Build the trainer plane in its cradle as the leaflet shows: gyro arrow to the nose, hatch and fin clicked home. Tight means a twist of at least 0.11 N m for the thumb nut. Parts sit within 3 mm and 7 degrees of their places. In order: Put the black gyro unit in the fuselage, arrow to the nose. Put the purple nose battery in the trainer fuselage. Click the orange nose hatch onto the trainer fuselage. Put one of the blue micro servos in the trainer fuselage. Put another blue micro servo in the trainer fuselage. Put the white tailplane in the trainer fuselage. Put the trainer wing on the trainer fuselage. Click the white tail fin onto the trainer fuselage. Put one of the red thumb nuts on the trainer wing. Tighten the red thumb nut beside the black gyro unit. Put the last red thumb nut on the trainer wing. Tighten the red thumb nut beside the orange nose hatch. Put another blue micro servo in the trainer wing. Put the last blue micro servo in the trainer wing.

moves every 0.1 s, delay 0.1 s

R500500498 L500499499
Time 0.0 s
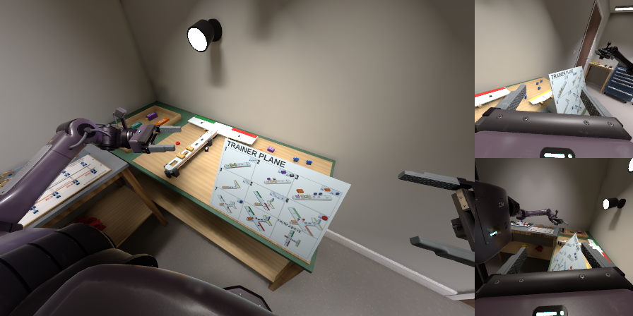C545 R575563284408507538537481591110e619583183 L451585358599507510511489401110e382579271 E522545

R500497499 L500496499
R500490499e501490501 L500490498e500491501
R500484498e500482500 L500484498e500483501
R500484498e500481499 L500484499e500482501
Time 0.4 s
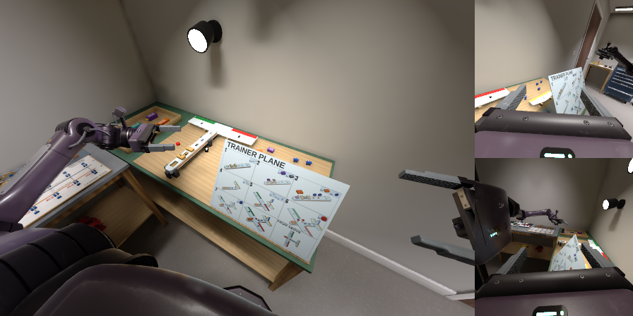C545 R575563284408507538537481591110e619583183 L451585358599507510511489401110e382579271 E522545

R500491498e501488500 L500490499e500489501
L500496499
hold
hold
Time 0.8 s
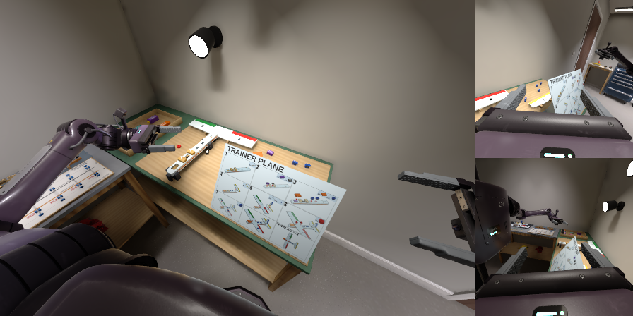C545 R575564284408507538537481591110e619583183 L451585359599507510511489401110e382579271 E522545

hold
hold
L500499498 B501502503
B506507513
B512515527
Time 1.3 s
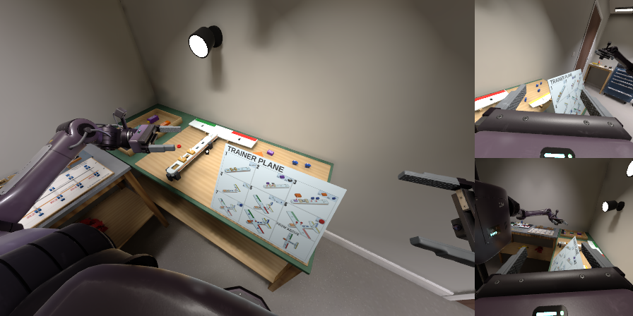C545 R575564284408507538537481591110e618583185 L451585359599507510511490401110e381579272 E522545

B517523541
B522529552
B526535561
B528539567
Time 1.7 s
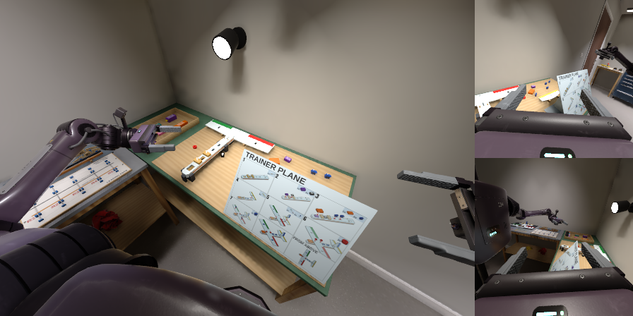C545 R575564284408507538537481591110e618583184 L450585359599507511511490401110e381579272 E522545

B529541571
B529541573
B528540571
B527538566
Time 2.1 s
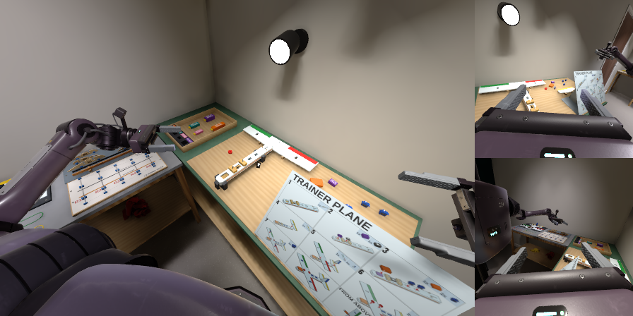C545 R575564283408507538537481591110e618583188 L450585358599507510511489401110e379579270 E522545

B524533559
B520527549
B515520537
B510513524
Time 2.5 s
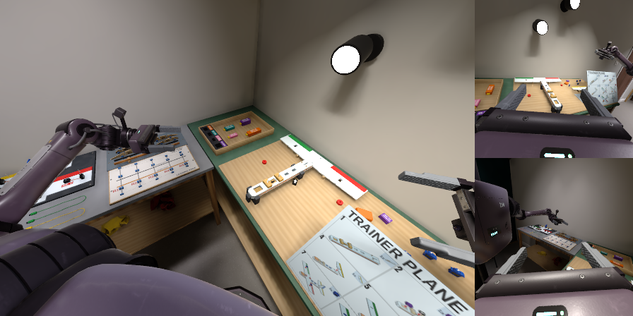C545 R575563283408507538536481591110e619583183 L451585358599507510511489401110e382579269 E522545

B505506510
hold
hold
hold
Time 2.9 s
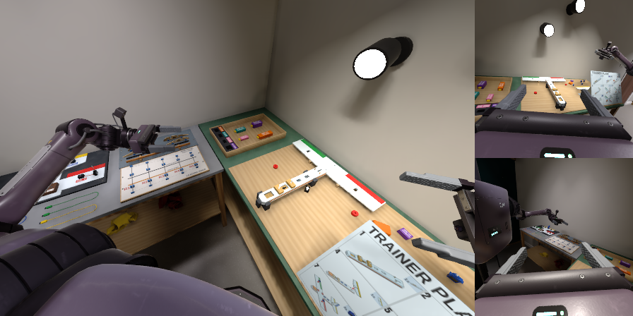C545 R575563283408507538537481591110e619583182 L451585358599507510511489401110e383579271 E522545

hold
hold
hold
hold
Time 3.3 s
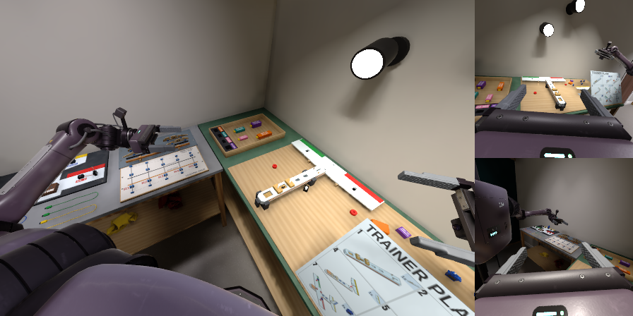C545 R575564284408507538537482591110e619583183 L451585359599507510511489401110e382579271 E522545

hold
hold
E499500
E484502
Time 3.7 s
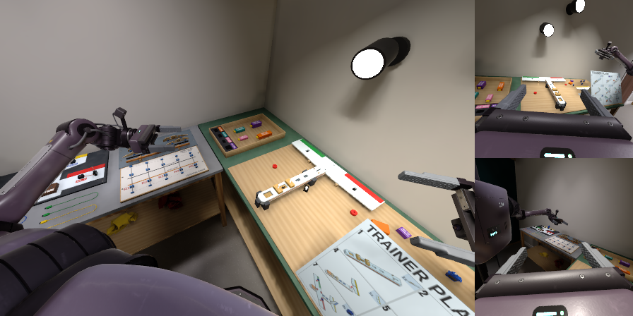C545 R575563284408507538537481591110e619583183 L451585359599507510511489401110e382579271 E522545

E456506
E422510
E395514
E381515
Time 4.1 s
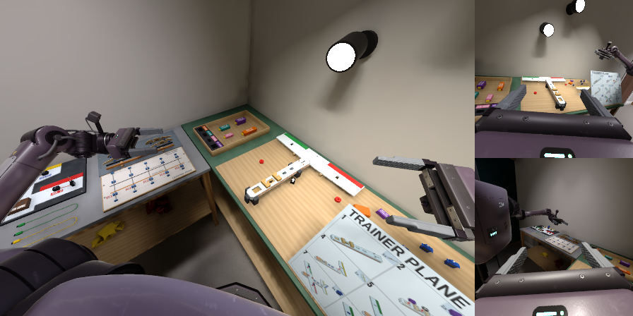C546 R566563295403507524522481596110e625583201 L431585349596507526526489404110e377579252 E514546

E385515
E407512
E441508
hold
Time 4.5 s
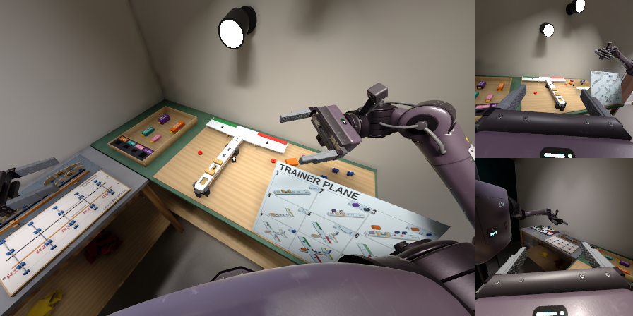C550 R527562318403507475474481595110e623581263 L383583303573507568568489428110e381577192 E485550

hold
hold
hold
hold
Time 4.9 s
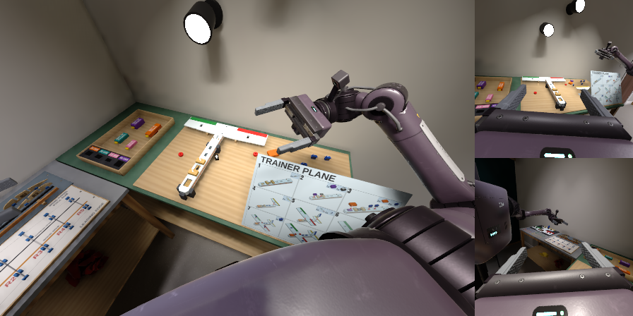C550 R518561320406507466465481592110e619581276 L376583291566507575575489435110e385577180 E480550

hold
R495498510500500500460
R489496520500500500460
R489496521500500500460
R492496517e502476512
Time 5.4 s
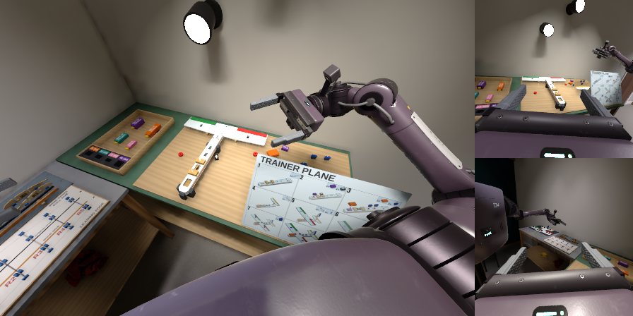C550 R514560327407507465464482592095e620574281 L376583291566507575575489435110e385577180 E480550

R494495514500500500460
R494495513500500500466
R495495514500501501500
R495495515
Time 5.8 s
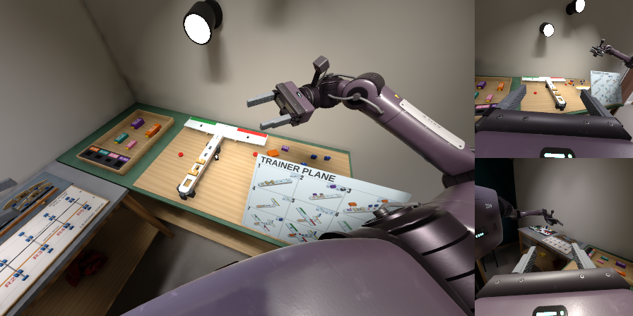C550 R512559333407507465464482592070e620566285 L376583290566507575575489435110e385577180 E480550

R494495517500501500500
R493495519
R491495520
R490495520
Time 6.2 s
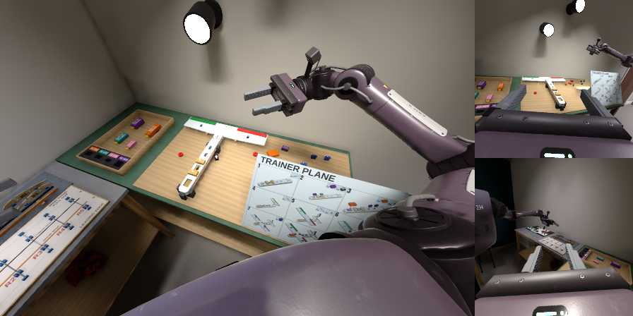C550 R508557342406507466465482592047e614566295 L376583290566507575575489435110e385577180 E480550

R488494524
R485495533501500499500
R481497539501501497500
R479501539502502491500
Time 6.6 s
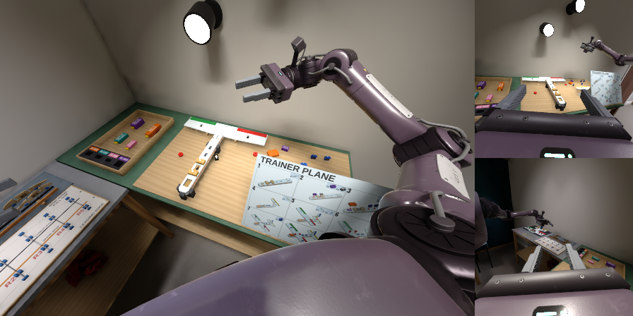C551 R501555357406509466465482592047e602564309 L376583290566507575575489435110e385577180 E480550

R479507537504502486500
R479514534505503484500
R479523533505505482500e461464520
R480533529504506482500e467472514
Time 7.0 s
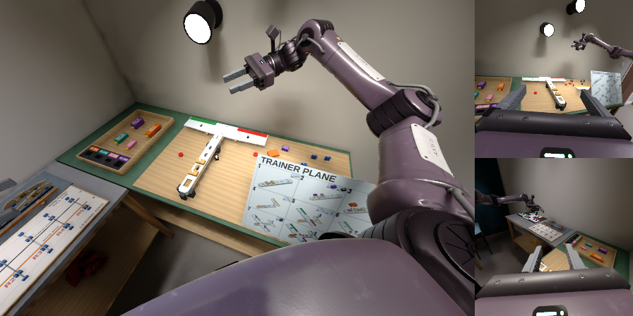C551 R491562372410532471465485592047e586548321 L376583290566507575575489435110e386577179 E480550

R482541523504507483500e473487510
R485547516503509483500e481502508
R488550510502511484500
R491551504501512485500
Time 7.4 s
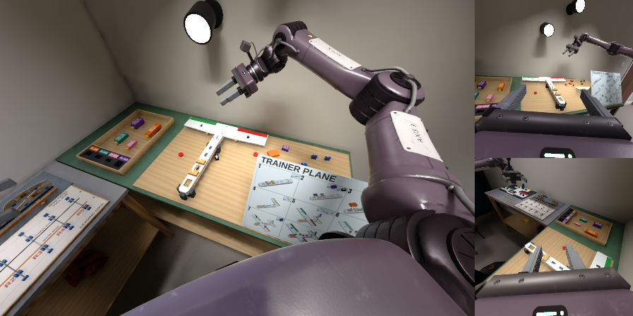C551 R484582381419556483473490596047e578547324 L376583290566507575575489435110e386577179 E480550

R492550501500513487500
R494547499500514488500
R496546497500515489500
R498544496499517491500
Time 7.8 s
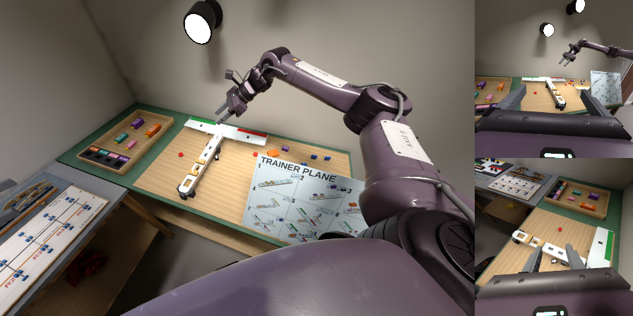C551 R480604381429570499492493599047e579555324 L376583290566507575575489435110e386577179 E480550

R499541496498517492500
R499539496498517493500
R499538496498517493500
R500537496497518494500
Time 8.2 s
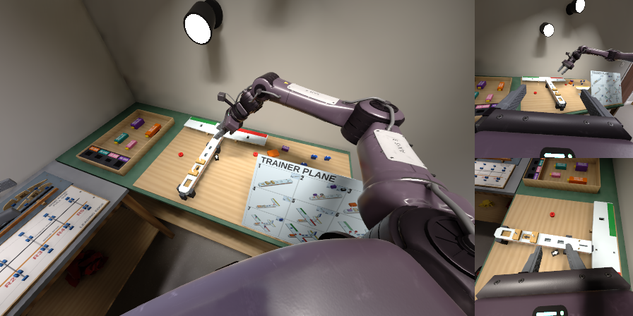C551 R479622379440578514518496598047e580562323 L376583290566507575575489435110e386577179 E480550

R501535496497518495500
R502535496497518495500
R502534497497518496500
R502533497497518497500
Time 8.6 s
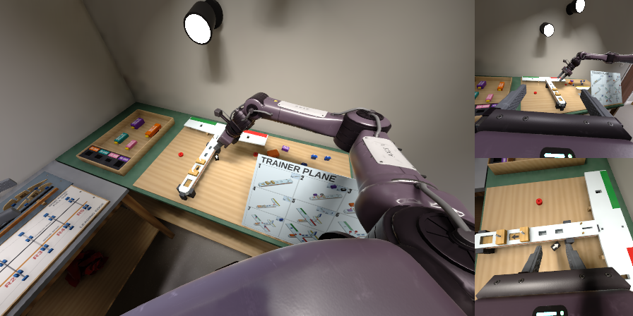C551 R479638378451584525544499590047e577568323 L376583290566507575575489435110e386577179 E480550

R503532498497517497500
R502527498498514497500
R502520499498511498500
R502511500499507499500
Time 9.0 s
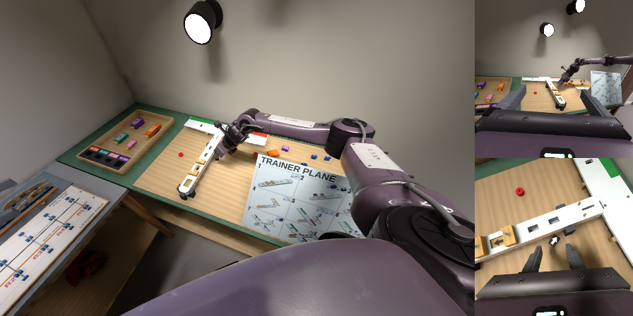C551 R480650378461586531563500578047e573573323 L376583290566507575575489435110e386577179 E480550

R502505500
hold
R501500499
hold
hold
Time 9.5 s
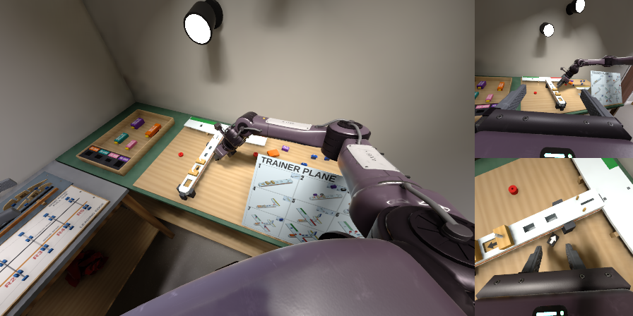C551 R480652378462587532564500577047e572574323 L376583290566507575575489435110e386577179 E480550

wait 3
R502499499
R503498499
hold
R501499499
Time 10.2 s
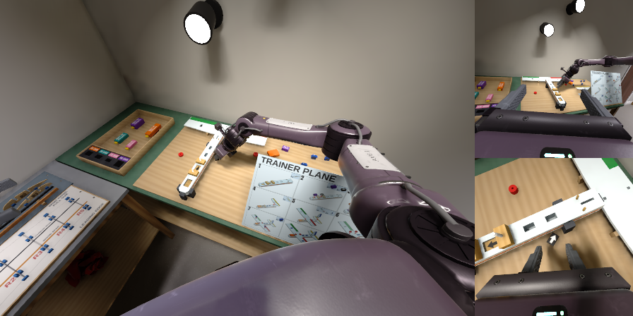C551 R480651378462587532564500577047e573574323 L376583290566507575575489435110e386577179 E480550

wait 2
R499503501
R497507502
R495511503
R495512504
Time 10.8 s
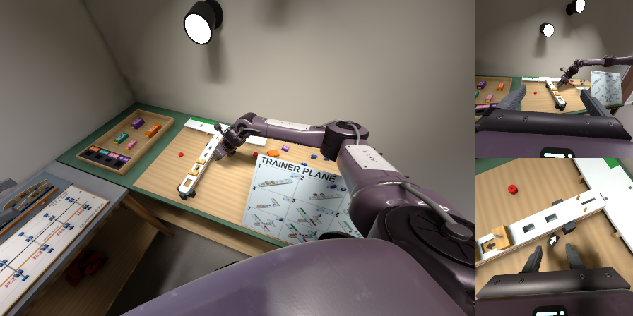C551 R479654378462587532564500577047e570575323 L376583290566507575575489435110e386577179 E480550

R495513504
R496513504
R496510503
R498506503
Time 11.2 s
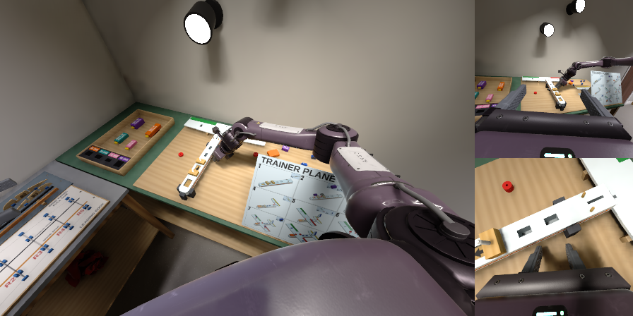C551 R476660381462587532564500577047e566578323 L376583290566507575575489435110e386577179 E480550

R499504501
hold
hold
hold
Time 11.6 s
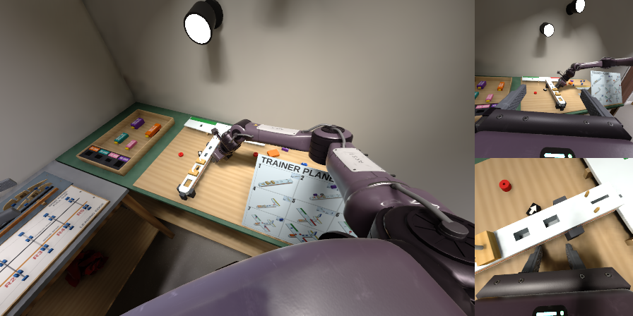C551 R475661381462587532564500577047e565578323 L376583290566507575575489435110e386577179 E480550

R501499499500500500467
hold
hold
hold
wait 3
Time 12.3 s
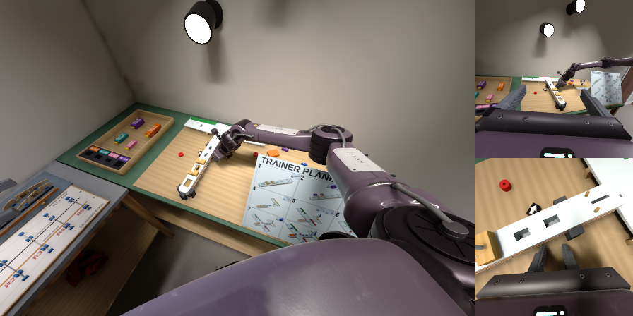C551 R475661381462587532564500577018e565578323 L376583290566507575575489435110e386577179 E480550

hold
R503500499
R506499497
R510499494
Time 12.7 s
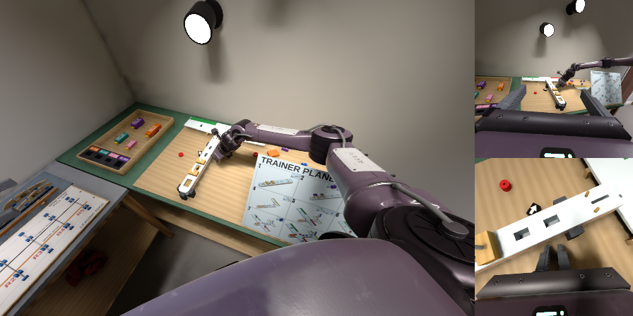C551 R476661381462587532564500577014e566578323 L376583290566507575575489435110e386577179 E480550

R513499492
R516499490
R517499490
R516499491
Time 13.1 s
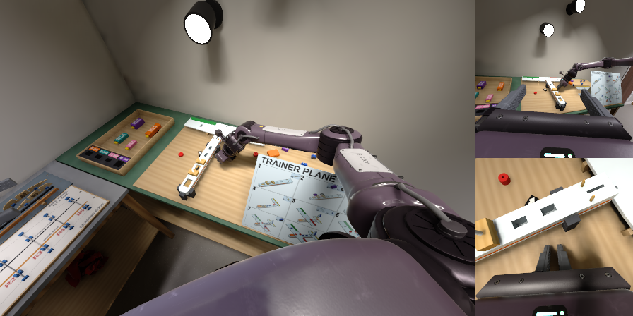C551 R482661377462587532564500577014e573578321 L376583290566507575575489435110e386577179 E480550

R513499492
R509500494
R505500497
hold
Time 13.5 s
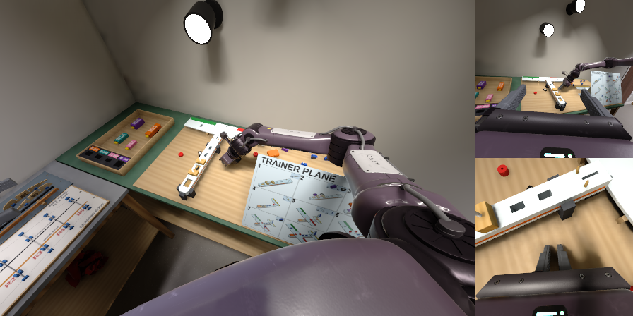C551 R486661375462587532564500577014e577577320 L376583290566507575575489435110e386577180 E480550

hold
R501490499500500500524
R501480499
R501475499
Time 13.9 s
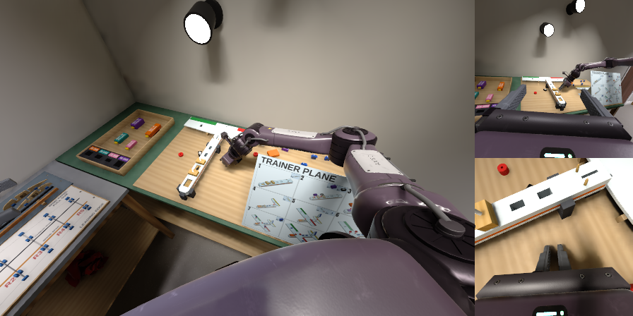C551 R486658375462587532564500577014e578576320 L376583290566507575575489435110e386577179 E480550

R501474499
R501468500
R500461500
R500458500
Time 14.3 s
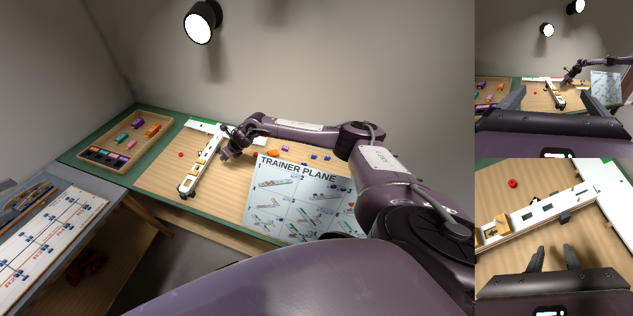C551 R486645375462587532564500577038e580571321 L376583290566507575575489435110e386577179 E480550

R501459500
R502468499
R502479499
R501490500
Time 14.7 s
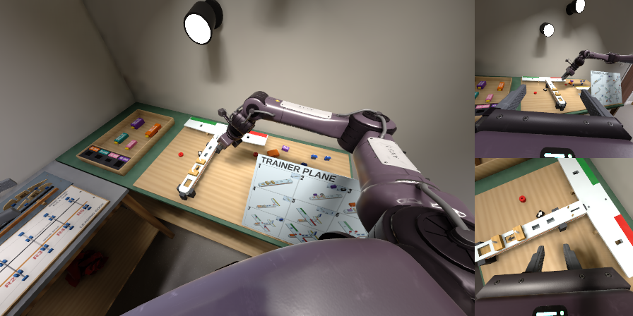C551 R486631375462587532564500577038e581566322 L376583290566507575575489435110e386577180 E480550

hold
R501500499
hold
hold
